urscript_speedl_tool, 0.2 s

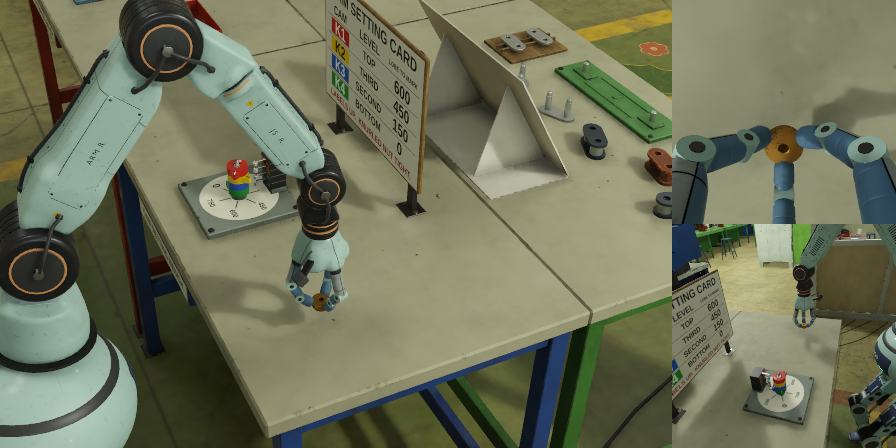R -24 1137 1265, 0 100 1, -64 0 77, 25, tips 0 -21 146, 18 10 146, -18 10 146. Base. Camera 1194, 0 61 79, 100 0 0

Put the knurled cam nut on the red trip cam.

speedl(in_tool([-0.060, 0.220, -0.142, -0.01, 0.04, -1.00]), a=5)
rq_move(238)
set_thumb([0.000, 0.000, 0.000])
set_index([0.000, 0.000, 0.000])
set_middle([0.000, 0.000, 0.000])
set_base([0.000, 0.000, 0.00])
